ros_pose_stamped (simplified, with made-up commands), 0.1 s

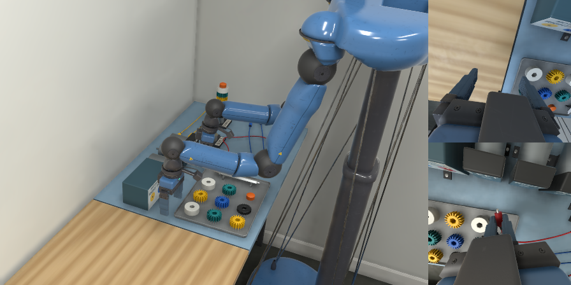R 493 39 954, 16 6 -99, 37 -93 1, 15. L 455 404 981, 0 0 -100, 0 -100 0, 94. Base. Camera -89 1569 2012, 28 -81 -52, -93 -37 7
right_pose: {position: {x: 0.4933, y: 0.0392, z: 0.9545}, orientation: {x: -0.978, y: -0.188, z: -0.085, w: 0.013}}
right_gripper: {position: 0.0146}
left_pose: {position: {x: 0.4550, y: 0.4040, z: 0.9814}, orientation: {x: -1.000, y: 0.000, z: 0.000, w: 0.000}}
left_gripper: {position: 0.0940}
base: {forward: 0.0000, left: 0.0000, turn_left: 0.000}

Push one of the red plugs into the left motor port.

right_pose: {position: {x: 0.5004, y: 0.0625, z: 0.9362}, orientation: {x: -0.990, y: -0.106, z: -0.088, w: 0.011}}
right_gripper: {position: 0.0005}
left_pose: {position: {x: 0.4552, y: 0.4041, z: 0.9813}, orientation: {x: -1.000, y: 0.000, z: 0.000, w: 0.000}}
base: {forward: 0.0001, left: 0.0001, turn_left: 0.000}
